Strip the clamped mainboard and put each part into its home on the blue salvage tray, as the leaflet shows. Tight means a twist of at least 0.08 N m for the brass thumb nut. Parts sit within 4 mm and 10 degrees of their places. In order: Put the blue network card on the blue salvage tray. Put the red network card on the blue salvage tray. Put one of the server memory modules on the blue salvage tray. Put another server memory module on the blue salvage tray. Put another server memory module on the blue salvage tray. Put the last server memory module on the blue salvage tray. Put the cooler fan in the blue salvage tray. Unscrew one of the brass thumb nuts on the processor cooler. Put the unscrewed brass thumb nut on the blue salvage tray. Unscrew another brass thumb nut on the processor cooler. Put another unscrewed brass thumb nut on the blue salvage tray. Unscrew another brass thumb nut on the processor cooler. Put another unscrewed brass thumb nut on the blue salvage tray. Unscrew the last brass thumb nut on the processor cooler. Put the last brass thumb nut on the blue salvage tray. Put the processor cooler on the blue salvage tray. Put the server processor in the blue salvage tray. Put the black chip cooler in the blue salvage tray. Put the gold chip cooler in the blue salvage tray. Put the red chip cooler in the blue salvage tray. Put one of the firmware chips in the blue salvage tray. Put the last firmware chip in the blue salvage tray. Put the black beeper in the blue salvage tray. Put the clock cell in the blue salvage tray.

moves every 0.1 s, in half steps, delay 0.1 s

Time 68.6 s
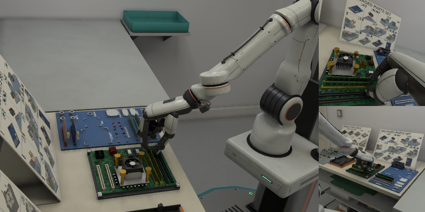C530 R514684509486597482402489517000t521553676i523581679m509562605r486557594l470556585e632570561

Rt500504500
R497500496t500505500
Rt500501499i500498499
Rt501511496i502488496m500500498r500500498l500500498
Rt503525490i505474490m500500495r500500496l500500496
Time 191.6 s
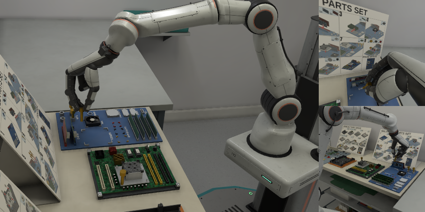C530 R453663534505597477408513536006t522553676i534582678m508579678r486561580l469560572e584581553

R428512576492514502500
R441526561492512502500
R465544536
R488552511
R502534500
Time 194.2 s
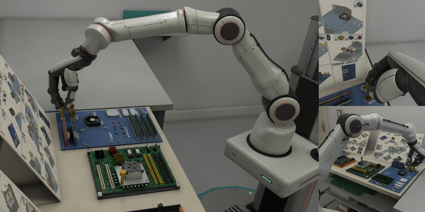C530 R435678555505597476412515544007t522552676i534582678m509579678r485561579l469560572e566594559

R503498487518500500500t501514496m500494497
R501498487518500500500t501516495i498491497m500493496
R501498487518500500500t501514496i498492498m500494497
R503498487519500502500
R503498487519500502500i498492497
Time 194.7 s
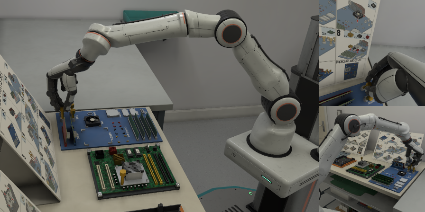C530 R435678553504600493412507546007t522553676i534582678m509579678r485561579l469560572e566594554

R503498487518500500500t501513496
Rt501514496
R502498498t501513496
Rt501515495
Rt501513496
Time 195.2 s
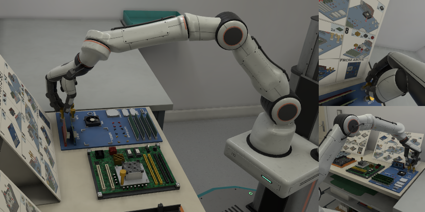C530 R435678552504600503412502547007t522552677i534582678m509579678r485561579l469560572e566595551

R502498500
R502506500
R502512500
R502510502
hold
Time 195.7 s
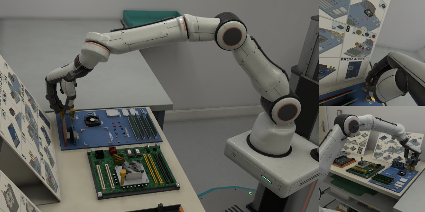C530 R435680551504600503412502547007t522552677i534582678m509579678r485561579l469560572e566595551

Rt502515495
Rt502517495i498491497m499492496
Rt501513496i498493498m500494497
Rt500504499i499498499m500498499
Rt500499500i500501500m500501500
Rt500498500i500501500m500501500
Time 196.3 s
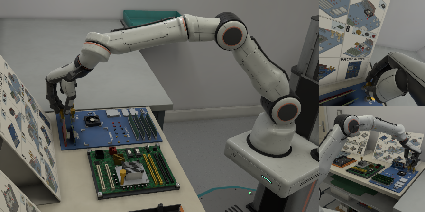C530 R435680552504600503412502547007t522552677i534582678m509579678r485561579l469560572e566595551

Rt500498500i500502500m500502500
R504500499t500498500i500502500m500503500
Rt500495500i500506500m500508500r500499502l500499502
hold
Rt500497500i500502500r500497509l501497507
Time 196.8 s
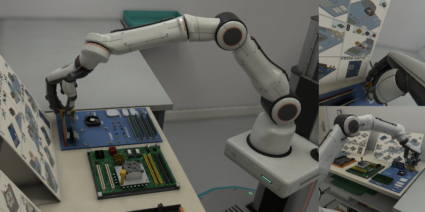C530 R436680551504600503412502547015t521548677i534586678m509583678r485561579l469559572e566595551

Rm500501500r500498506l502496506
Rr501496506l501498507
Rr501498505l501499505
Rl500501504
Rr500500503l501500503
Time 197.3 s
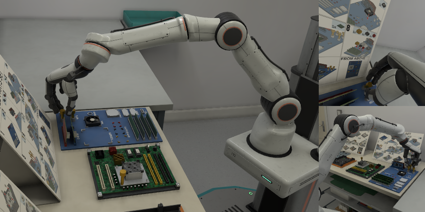C530 R436680551504600503412502547022t521545677i534588678m509588678r486556589l469555581e566595551

Rr499501502
R502494500r499501502
R502480500
R502468500r500501501
R502474502
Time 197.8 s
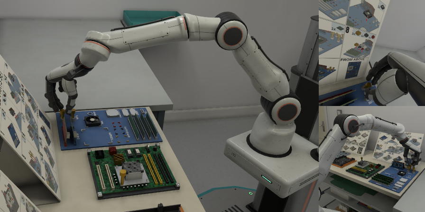C530 R436678551504600503412502547022t521545677i534588678m509588678r486557593l470555585e566595551

R502490502
hold
R502498500
R504492497
R510466488500504502500
R521442473500510502500
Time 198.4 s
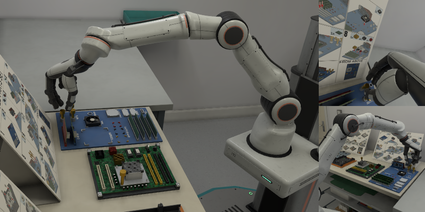C530 R436675551504600503412502547022t521545677i534588678m509588678r486557594l470555585e566594551

R545448442500522500500
R565474413500532500500
R574492397502536500500
R578496396502538500500
R578500396500538498500
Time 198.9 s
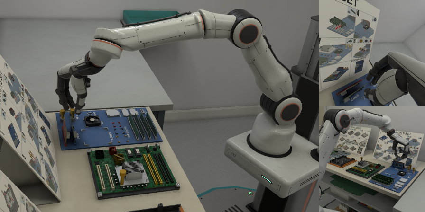C530 R450666531502600502426500568022t521545677i534588678m509588678r486557594l470555585e574589543

R578500396500538498500
R578500396500538498500
R578502396500538498500
R576500396500536498500
R578502396500536498500
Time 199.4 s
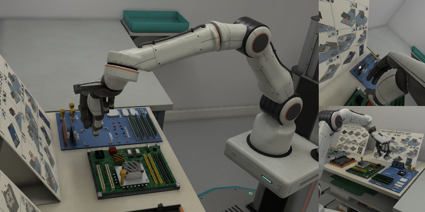C530 R470666503501600501455500589022t521545677i534588678m509588678r486557594l470555585e577591530

R577502398500538498500
R576502396499538496500
R575506398499536496500
R570514408500534498500
R550538434500524498500
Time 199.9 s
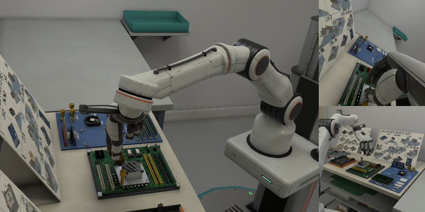C530 R489666475500600501488499599022t521545677i534588678m509588678r486557594l470555585e576602513

R528556466498512498500
R509542492497504496500
hold
hold
hold
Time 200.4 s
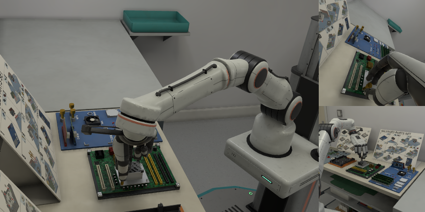C530 R494675468501600500496500600022t521545677i534588678m509588678r486557594l470555585e575609507

R502500502500500500500
hold
Rt500506500i500495500m500495500
hold
Ri500494500m500495500
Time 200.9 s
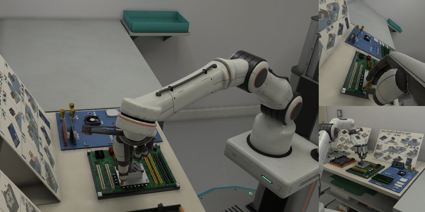C530 R494675468501600500496500600016t521548677i534586678m509585678r486557594l470555585e575609507

Ri500494500m500495500
Rt500500499i500494500m500495500
Ri499500500m500495500
R500498502t501508498i499496498m500497498
Rt502520495i498491497m500493496r500500497l500501497
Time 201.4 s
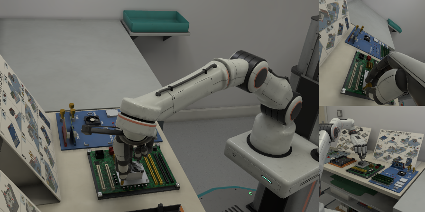C530 R494675468501600500496500600010t521549676i534581679m509579679r486557594l470555585e575609507

Rt502524493i498488496m499491495r500500496l501500496
Rr500500496l501501496
Rt502522492i497488496m499490495r500500496l501501496
Rr500500496
Rr500501496l500501497
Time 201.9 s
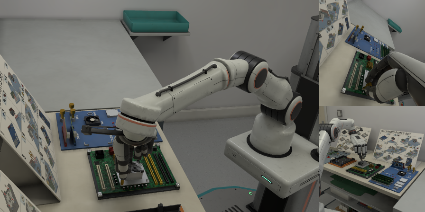C530 R494675468501600500496500600006t521552676i534580679m508578677r486557588l470557579e575609507

Rt502525491i497486495m500490495r500501496l500501497
Rt503528490i496485494m500488495r500501496l500501497
Rt503531488i496484493m499487494r499501496l500501497
Rr499501497l500501497
Rt503528489i497485494m499489494r499501497l500501497
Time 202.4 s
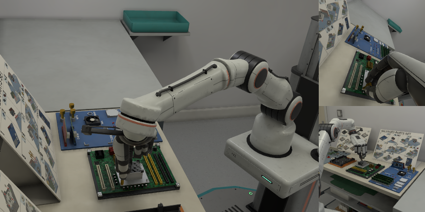C530 R494675468501600500496500600005t521552677i534579678m508578677r486558582l469559574e575609507

Rt503529488m500489494r500502498
Rt503531488i496484494m500489494
R501498504500492500500r500502499
R500498502500476500500t503530488
R500500502500464500500
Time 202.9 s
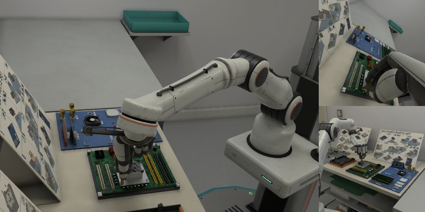C530 R494675468501600500492500600004t522553676i534580678m508577677r486560579l469559572e575608507

R500500502500460500500
R500500502500456500500t501530488i496482493
R500500502498448500500
R500498502498438502500t498529488m500491495
R500498502498426502500
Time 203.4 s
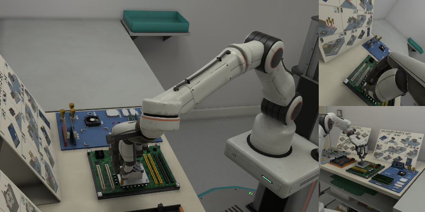C530 R494675468502600501451500587003t526554676i535581679m508575676r486561579l469559572e584595513

R500498502500418500500t496528488i495481492m501494497
R499498504498412500500
R499496504498412502500t492526489i495480492
R498496502498418502500
R498496500498434502500
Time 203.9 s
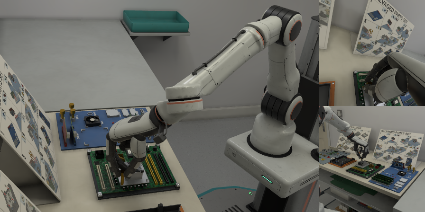C530 R495675469501600502404500528001t528555676i536581679m508573675r486561579l469559572e598580530

R498496500498462502500t491527489
hold
hold
Rt494523491i495482493m500496498
Rt496511496i497492497m500498499
Rt500499500i500501500m500501500
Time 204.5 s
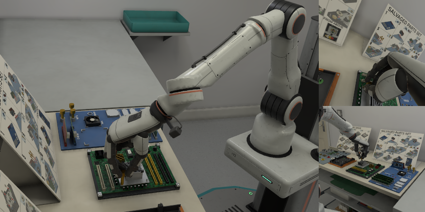C530 R495675470500600502400500505001t527555676i536581679m508574676r486561579l469559572e602577536

hold
Rt500499500i500502500m500502500
Rt499499500i500502500m500503501
Rt499497500i500503500m500506501
Rt496492500i499507499m501514502r500500504l501498505
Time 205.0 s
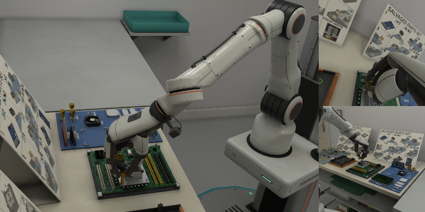C530 R494675470500600502400500505007t528552676i536584679m508575675r486561579l469559572e601577536

Rt494491500i498505499m502516502r500498505l500498505
Rt495495500i498502499m502514501r500497510l501497508
Rt497499500m500503501r500499506l500499505
R500498502m500497500r500500505l500500504
R498498500r500500503l500500502
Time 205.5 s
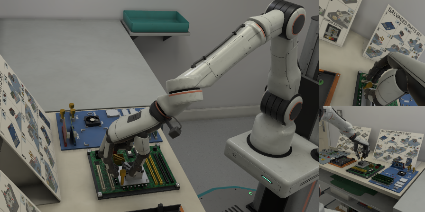C530 R494675469500600502400500505025t522544676i534589678m509592678r486558589l469556580e601577536

R496498501r500500503l501500502
Rr500500503l501500502
Rr500499502l501500502
Rr500499502
Rl500499501
hold
R501498504
hold
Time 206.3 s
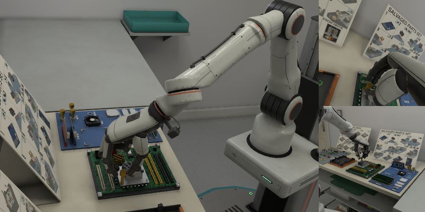C530 R494675469500600502400500505023t522544676i534589678m509588677r486557594l469556584e601577536

R501498504l501500500
hold
hold
R505498513
R507498523
R515496521
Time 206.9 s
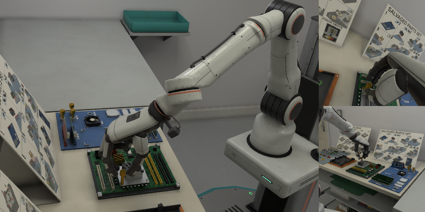C530 R494675470500600502400500505023t522544676i534589678m509588677r486557594l470556584e601577536

R518498508500500498500
R517498494
R515500485i499496499
R510500478i499493499
R503502477i498490498
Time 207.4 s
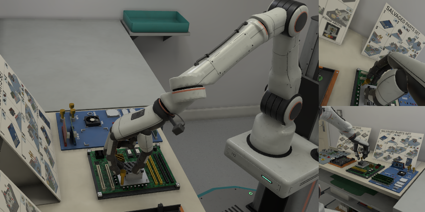C530 R497675471500600501400500505026t522544676i535595679m509588677r486557594l470556584e604576538

R495500478i498489498
R487500478m500499500
R475500487i499495499m500497500
R467500499i501502501
R474498514i501504501
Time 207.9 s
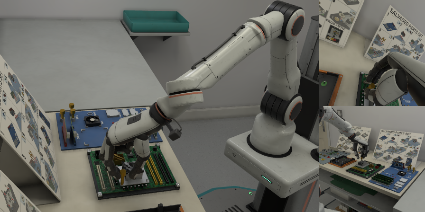C530 R494675466501600502400501505021t522544676i533583677m509589678r486557594l470556584e600578534

R490498520
R497496527t498503500i500502500
R500498531t496505500i500501500
R510500529t494507499m500501500
R519498521t495509498
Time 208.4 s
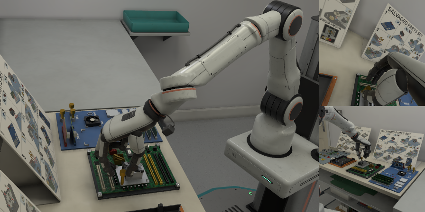C530 R491675471501600502400501505028t524538678i534588678m509588678r486557594l470556584e599577535

R529498510t498507498
R533498499t501500500
R524498489
R516498480t502497501
R509500476i499493498
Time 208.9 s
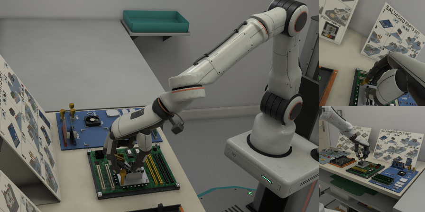C530 R496675473500600501400500505023t520546676i534594679m509589678r486557594l470556584e604575538

R504502479i499491498
R496500480i499490498
R487500478i499492498m500498500
R475500487
R465500501i500502501m500496499
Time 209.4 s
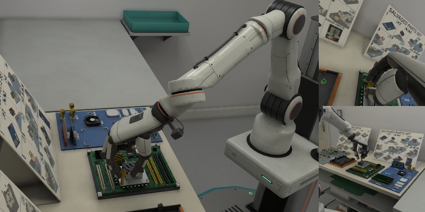C530 R495675467500600502400500505022t521545677i533585677m509591679r486557594l470556584e601577535

R474498514i500504501
R490496520
R497498527t499503499
R500498531t496505498m500501500
R508498527t495507498
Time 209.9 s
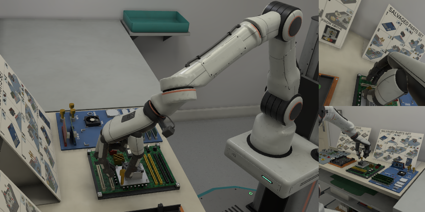C530 R491675469501600501400501505027t525540678i533588678m509588678r486557594l470556584e599578535

R519498521t495509498
R529498510t498507498
R533498499t500501500
R524498489t502498501
R517500482t502497501
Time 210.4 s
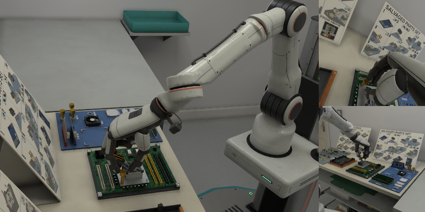C530 R496675473500600501400500505020t519548675i533591678m509589678r486557594l470556584e603575538

R510502478i500493499
R503500477i500491498
R495500478i499490498
R488498480i499491498m501498500
R475500487i499496499
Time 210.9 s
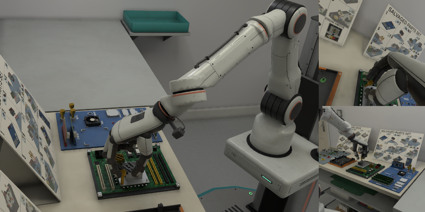C530 R496675468500600502400500505023t521545676i534588678m508591679r486557594l470556584e602577536

R465500499i500502500m501495498
R474498514i500504501m500498499
R490496520m499500500
R497498527
R500498531t496504499m500501500
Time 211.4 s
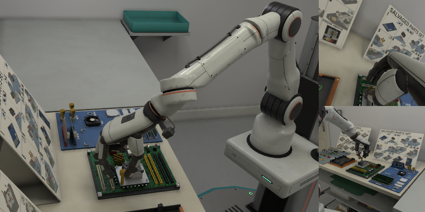C530 R491675468501600502400501505025t525542677i533587678m509587678r486557594l470556584e599578534

R508498529t494506499
R519498521t495508498
R529498510t498507499
R531498502t501501500
R525498491t501498500
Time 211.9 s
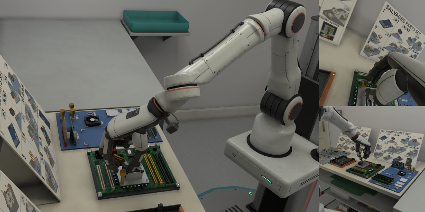C530 R494675473501600501400500505020t520547676i533588678m509588678r486557594l470556584e602576538

R516500480t502497500
R509500476i500494498
R505502476i500491497
R496500480i499490497
R488498480i499492498
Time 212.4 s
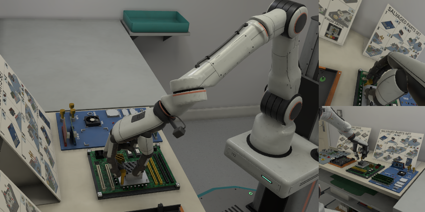C530 R497675469500600502400500505025t522545676i535592679m509590678r486557594l470556584e603576537

R475500487m500497500
R465500499i500502501m500496499
R474498514
R490496520i500503501m500500499
R497498527t498503500m500501500
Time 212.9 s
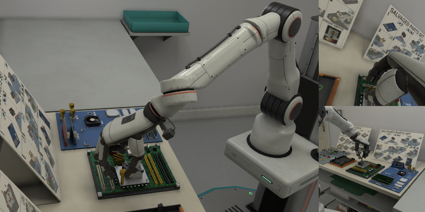C530 R491675467501600502400501505024t523542677i534586677m509588678r486557594l470556584e598578534

R500498529t495505500
R510498529t494507499
R519498521t496509498
R529498510
R533498499t501500500
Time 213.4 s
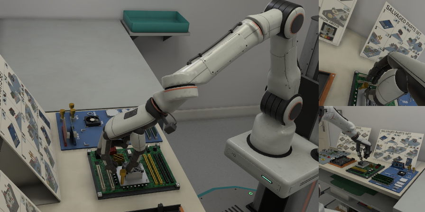C530 R493675473501600501400501505021t520546677i534587678m509588678r486557594l470556584e601576537

R524498489t502498500
R517500482
R510502478
R503502477i499491498
R495500478i499489498
